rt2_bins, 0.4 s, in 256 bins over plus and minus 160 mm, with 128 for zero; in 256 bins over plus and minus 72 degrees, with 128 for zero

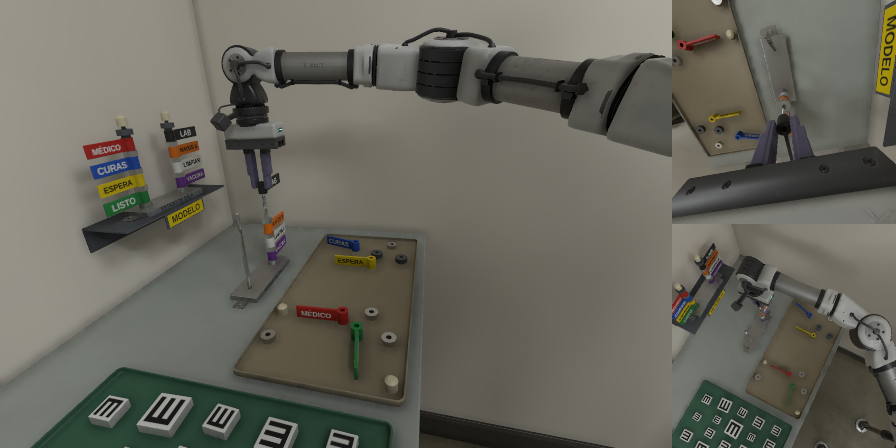R 886 171 207, 0 0 -100, 80 60 0, 19. Camera 256 467 381, 73 -57 -38, -63 -78 -5

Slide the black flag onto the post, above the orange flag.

0 128 128 121 128 128 128 255
